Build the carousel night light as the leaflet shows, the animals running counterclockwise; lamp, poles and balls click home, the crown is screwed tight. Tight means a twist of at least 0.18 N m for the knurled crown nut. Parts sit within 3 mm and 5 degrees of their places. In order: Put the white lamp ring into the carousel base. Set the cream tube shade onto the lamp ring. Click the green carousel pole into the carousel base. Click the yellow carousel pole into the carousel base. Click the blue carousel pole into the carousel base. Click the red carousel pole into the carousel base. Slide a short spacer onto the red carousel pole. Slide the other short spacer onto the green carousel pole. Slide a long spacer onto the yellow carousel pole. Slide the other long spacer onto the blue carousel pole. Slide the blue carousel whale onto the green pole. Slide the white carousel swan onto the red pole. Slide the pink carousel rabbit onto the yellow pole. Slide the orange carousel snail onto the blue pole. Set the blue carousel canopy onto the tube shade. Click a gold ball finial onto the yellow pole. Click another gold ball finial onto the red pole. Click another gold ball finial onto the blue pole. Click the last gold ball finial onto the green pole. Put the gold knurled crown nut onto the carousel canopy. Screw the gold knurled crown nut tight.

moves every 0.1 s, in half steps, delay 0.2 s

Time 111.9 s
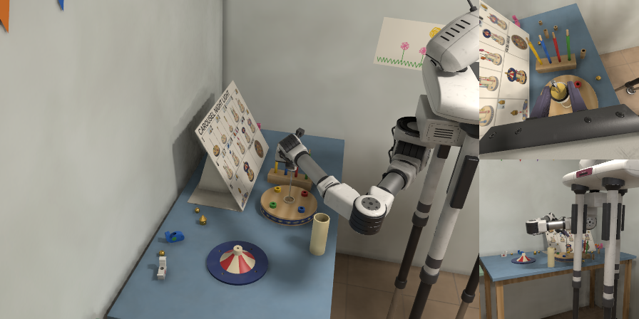C531 R558727625516571568597500478032e597697509

R499574499
R499570499
R499568499
R499564499
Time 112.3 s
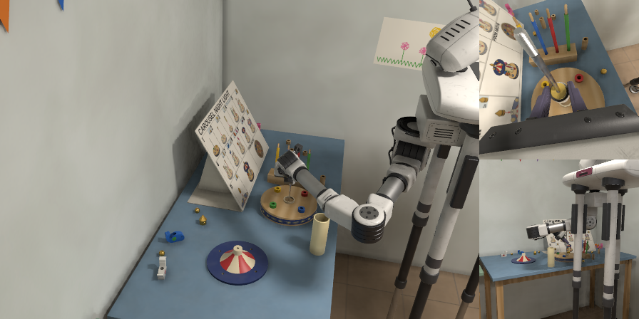C531 R558744624516571568597500478032e598705509

R499556499
R499544499
R499526499
R499512499
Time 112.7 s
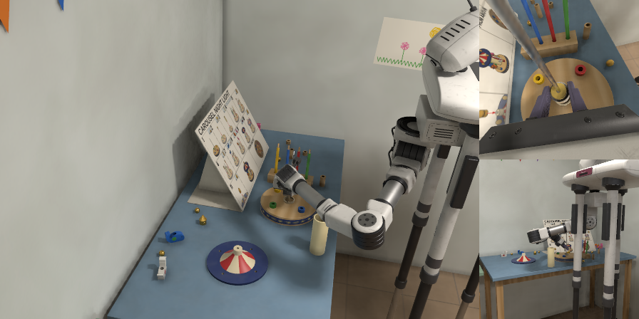C531 R558757624516571568597500477032e600712510

hold
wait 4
R499500499
R499502499
R499504499500502503500
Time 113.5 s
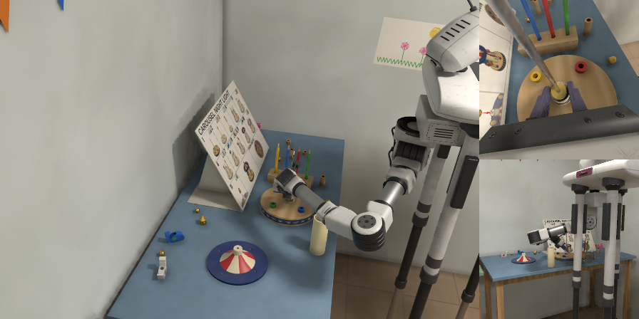C531 R558760624516571568597500478032e600714510

R499506499
R499508499
R499508499
R499510499
